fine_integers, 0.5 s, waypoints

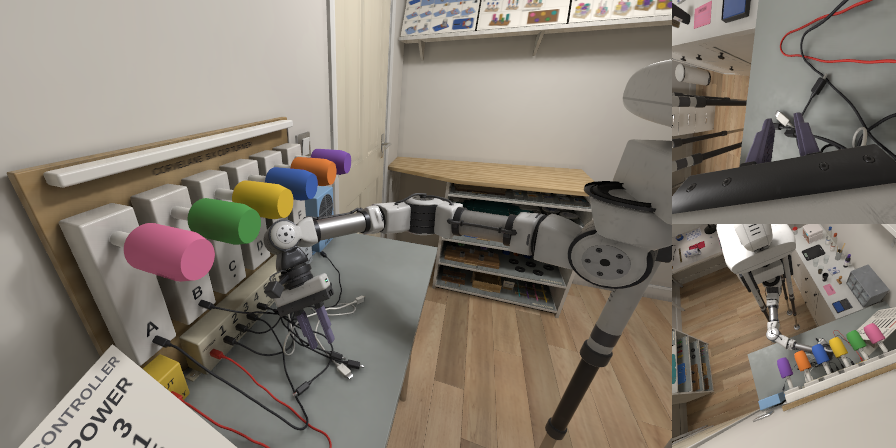R 717 203 915, -51 30 -81, 84 35 -40, 28. Base. Camera 503 604 1391, 36 -83 -43, -92 -39 -2
71659,20325,91547,-14998,-20162,940,2784,0,0,0

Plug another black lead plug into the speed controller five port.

69461,19639,90438,-8882,-24780,1238,2784,17,7,0
